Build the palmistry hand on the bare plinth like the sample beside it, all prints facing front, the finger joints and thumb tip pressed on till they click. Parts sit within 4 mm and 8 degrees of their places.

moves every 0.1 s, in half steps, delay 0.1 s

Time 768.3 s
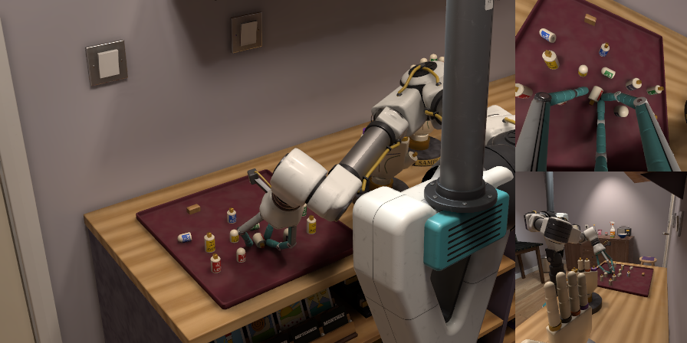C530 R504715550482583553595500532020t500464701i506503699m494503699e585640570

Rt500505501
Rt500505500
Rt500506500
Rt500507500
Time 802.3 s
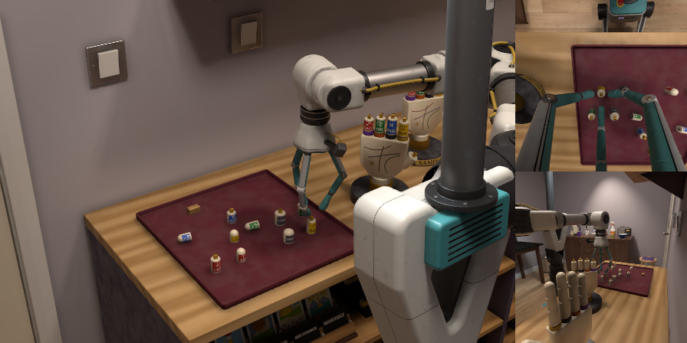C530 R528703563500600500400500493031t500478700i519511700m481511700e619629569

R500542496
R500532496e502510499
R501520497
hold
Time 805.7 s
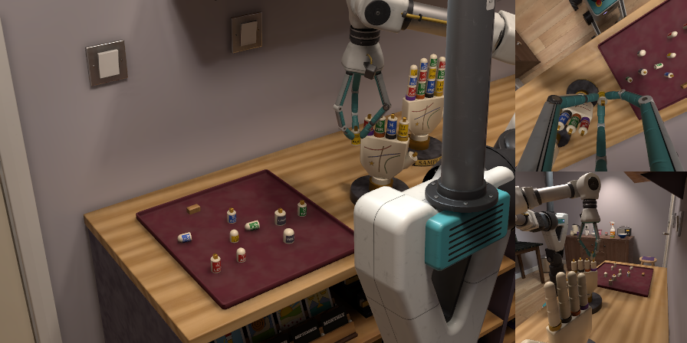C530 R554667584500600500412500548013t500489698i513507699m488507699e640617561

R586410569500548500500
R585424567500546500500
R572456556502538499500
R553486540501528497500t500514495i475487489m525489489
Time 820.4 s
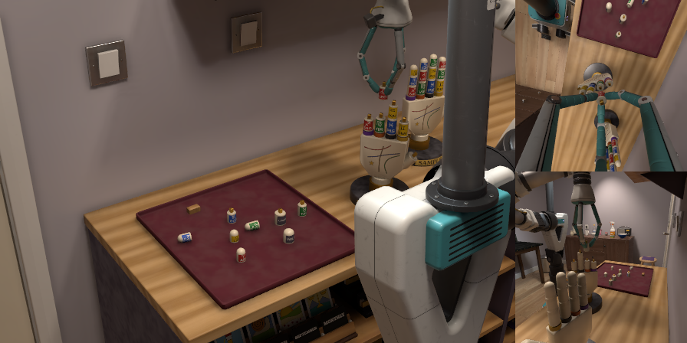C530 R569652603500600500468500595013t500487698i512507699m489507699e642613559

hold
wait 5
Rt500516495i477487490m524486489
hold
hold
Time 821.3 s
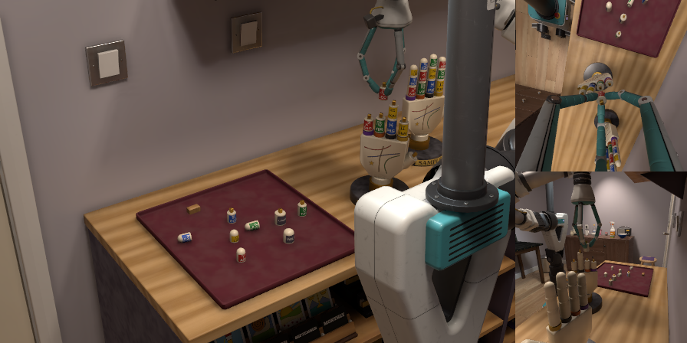C530 R568652603500600500468500595013t500487698i512507699m489507699e642613559

R496512488503498501500
R496526482506498504500
R496536482
R498536487
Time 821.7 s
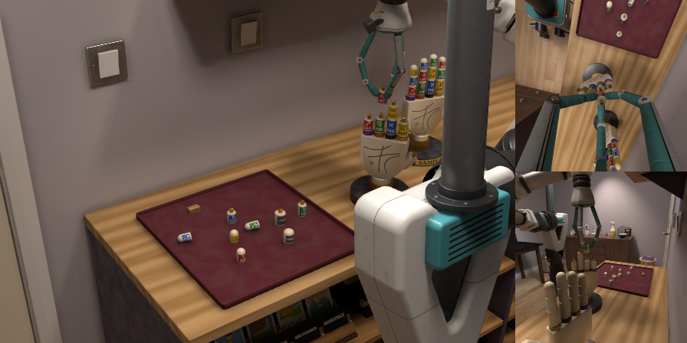C530 R568655602499600502467498594013t500487698i512507699m489506699e643614558

R498530492
R497524495
R498522496
R501524497
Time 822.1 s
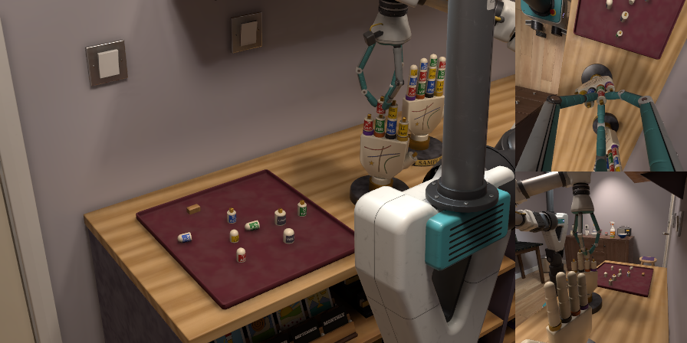C530 R568660601498600503467497594013t500487698i512507699m489507699e646617558

R501528497
R501534497
R500530496
hold
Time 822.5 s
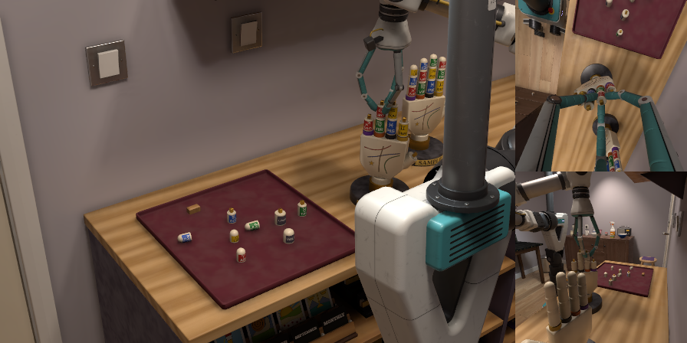C530 R568663601498600504467496594013t500487698i512507698m489507699e646618557

R500514496t500517494m523487490
R499508498
R499504498
R499498498
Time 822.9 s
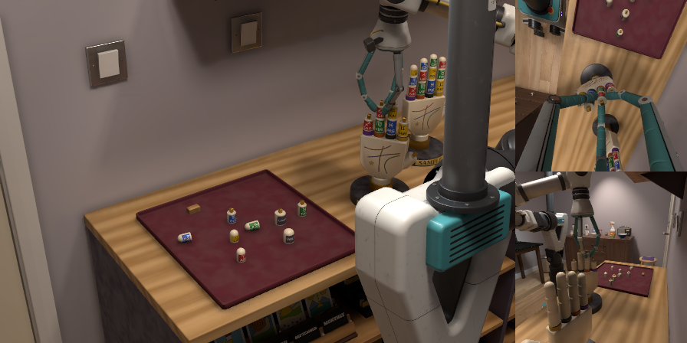C530 R568663601498600503467496594013t500488698i512508699m489507699e647618557

hold
hold
hold
R500500496
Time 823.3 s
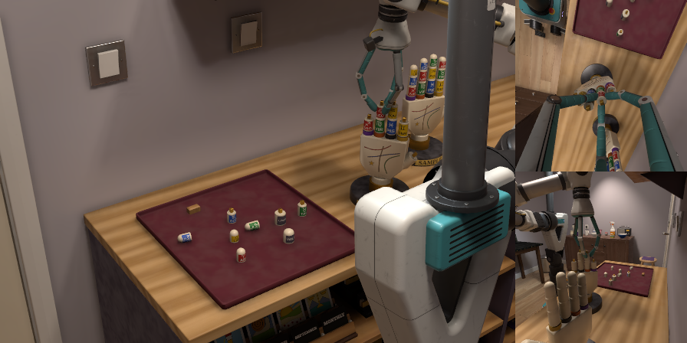C530 R568662601498600503467497594013t500488698i512508699m489507699e646618558

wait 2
Rt500509497i488493495m512493495
Rt500499500i499500500m500500501
Ri501500500m499500500
Rt500498500i501501500m499501500
Rt500498500i502501500m499501499
Rt500498500i502501500m498501500
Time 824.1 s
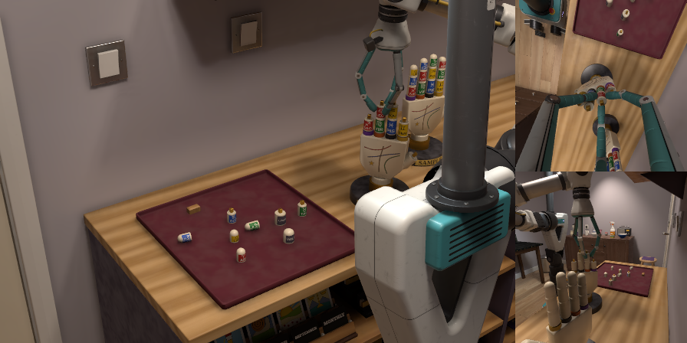C530 R568663601498600503467497594018t500485698i514509699m487508699e646618558

Rt500497500i503501500m497501500
Ri502501500m497502500
Rt500497500m497501500
Rt500498501i501500500
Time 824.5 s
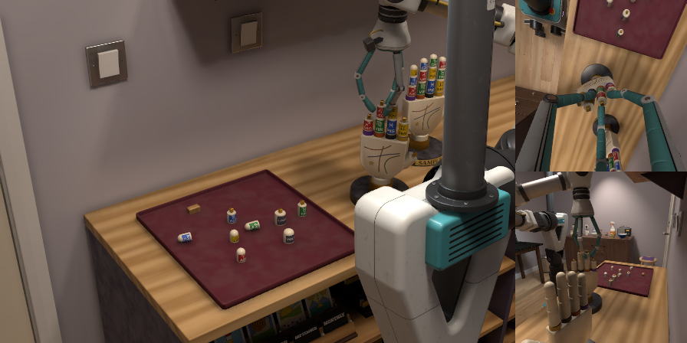C530 R568663601498600503467497594024t500482698i517510699m484510699e646618558

R498484496t500498501
R497460495
R483442479502494499500i501500500e484474504
R459434453502486499500t500499500
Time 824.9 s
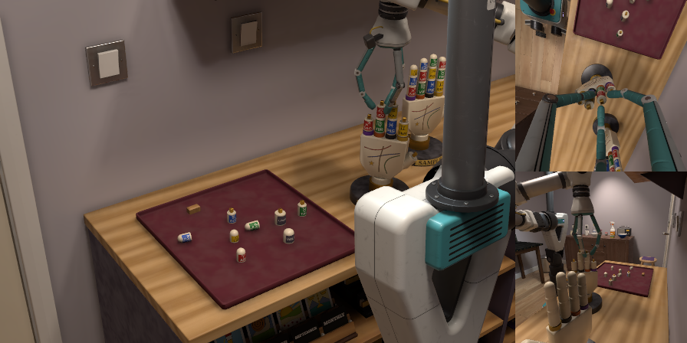C530 R568660601498600503467497594027t500480699i517510699m483510699e646617558

R433444428501478497500
R411464410499470498500
R398492407499466498500
R388518417497464499500e432484525
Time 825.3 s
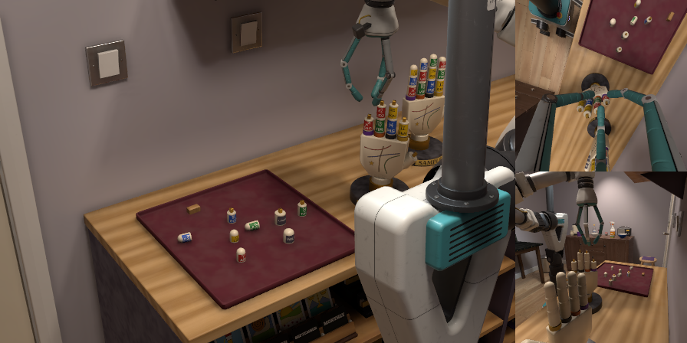C530 R557652590499600503456497590028t500479699i518510699m483510699e640612560

R382542433497464499500e424490527
R380564452497464499500
R380578466499464498500
R381586476500464500500
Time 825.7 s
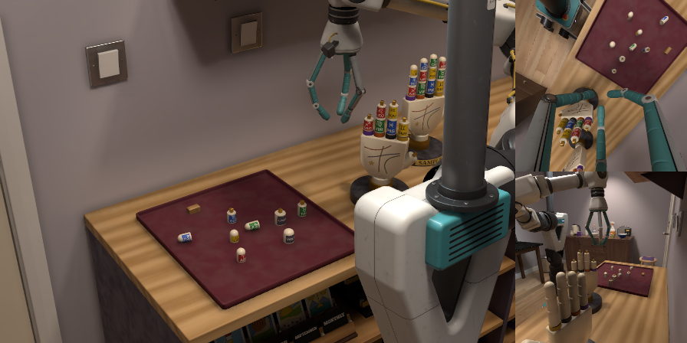C530 R538659581499600502439498579028t500479699i518510699m483510699e628609564

R380586479500466500500
R381586481498466501500
R383586480498466501500
R383588480498466501500e399532512
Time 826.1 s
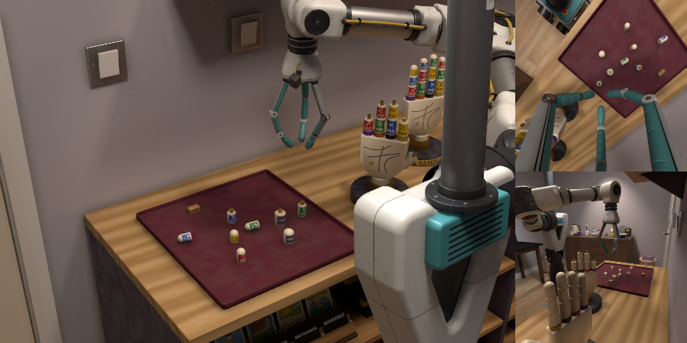C530 R519673578500600501425499566028t500479699i518510699m483510699e612613569

R383588480500466500500
R383586480500466500500
R383586480500466500500
R386584481501466502500
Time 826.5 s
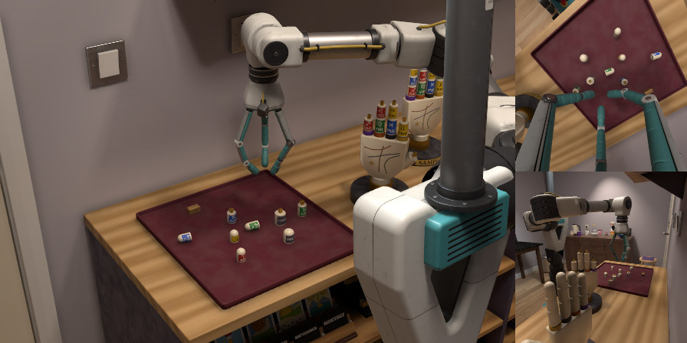C530 R501687575501600500414501550028t500479699i518510699m483510699e594618570

R404578483501472502500
R433570486501480502500
R462554492
R482532495501494502500
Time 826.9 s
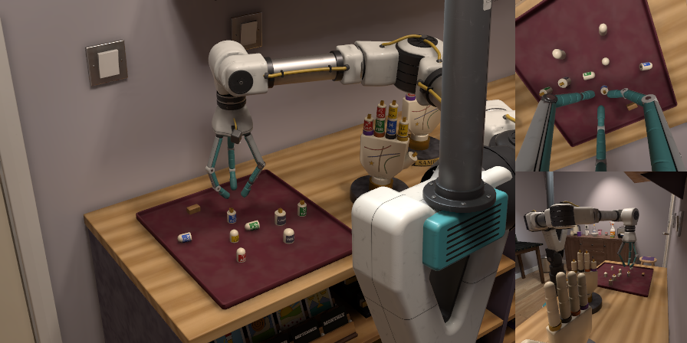C530 R486700573501600500407501537028t500479699i518510699m483510699e578625569

Re497506499
hold
hold
hold
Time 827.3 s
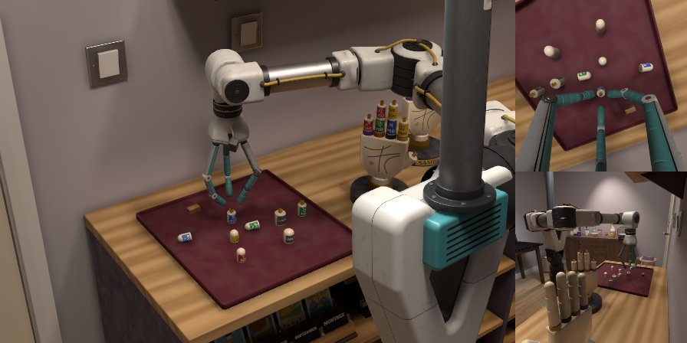C530 R484703573500600500406500535028t500479699i518510699m483510699e577627569

hold
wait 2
R501512497t500499500i501501500m498501500
R503530496
R503544496
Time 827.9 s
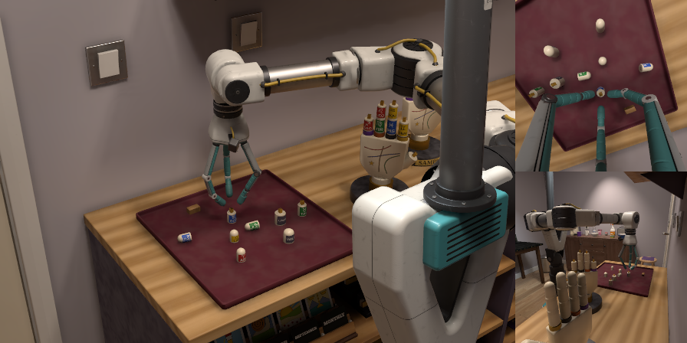C530 R485704573500600500406500535030t500478699i518511699m482510699e577627569

R501548497
R501542497
R501532497
R501520497
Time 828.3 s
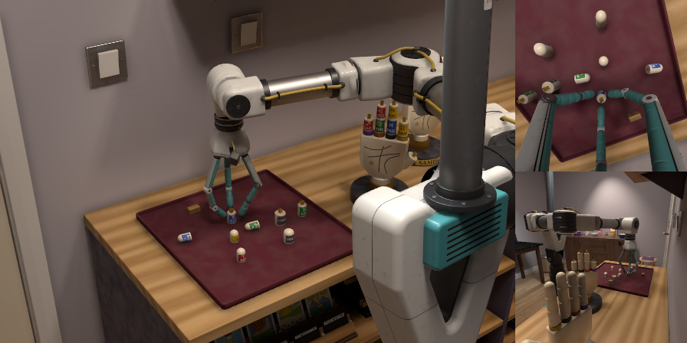C530 R485711573500600500406500535031t500478699i519511699m481511699e577631569

hold
hold
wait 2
Rt500505500i496498500m504498500
Rt500510500i491495500m509495500
